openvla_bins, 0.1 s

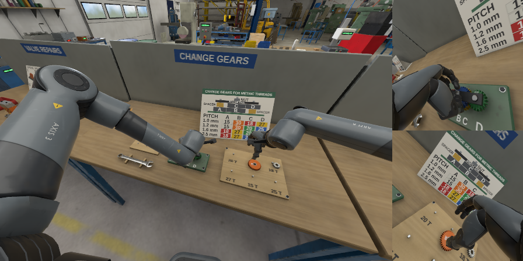R 259 87 595, 0 74 67, 12 -67 73, 60, tips 17 8 124, 27 85 124, 6 84 125, -13 40 66. L -35 110 686, 0 73 68, 39 63 -67, 4, tips 17 -32 108, 25 -61 109, 6 -44 75, -13 -40 67. Base. Head 7 42. Camera 602, 0 -74 -67

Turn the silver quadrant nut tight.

128 128 128 128 128 128 159 128 128 128 128 128 128 128 128 128 128 128 128 128 127 129 128 158 157 0 129 123 125 128 133 125 128 128 126 128 128 126 128 128 128 128 128
